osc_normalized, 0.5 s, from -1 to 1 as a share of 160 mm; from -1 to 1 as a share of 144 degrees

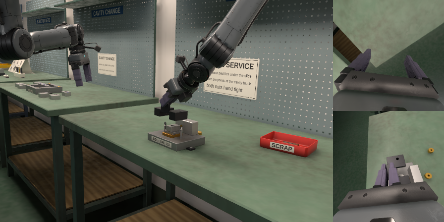R 197 -251 149, 50 61 -61, 78 -63 0, 10. L 425 164 179, 11 -14 -98, -99 -6 -10, 94. Base. Camera -834 -458 336, 96 19 -20, 20 -98 2

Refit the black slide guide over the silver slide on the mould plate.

[-0.076, -0.039, -0.099, 0.000, 0.000, 0.000, 1.00, 0.000, 0.000, 0.000, 0.000, 0.000, 0.000, -1.00, 0.000, 0.000, 0.000]
